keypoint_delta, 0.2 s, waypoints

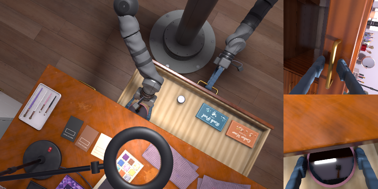R -21 1232 62, -28 82 -50, -87 0 50, 112. L 351 1224 199, -47 34 -81, -17 -94 -30, 28. Camera 1250, 0 99 13, 100 0 0

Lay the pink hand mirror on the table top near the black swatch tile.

R500497502493499505510499495 L500500500
